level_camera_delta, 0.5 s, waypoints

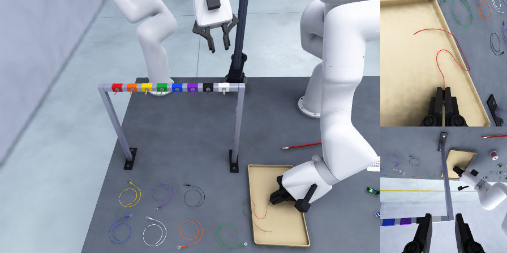R 55 419 689, 16 72 -67, 99 -9 15, 32. L 218 763 381, -69 72 -8, -66 -58 48, 3. Camera 796, -5 75 66, 100 6 0

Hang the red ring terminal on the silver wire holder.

R500500500 L500498500496499497523
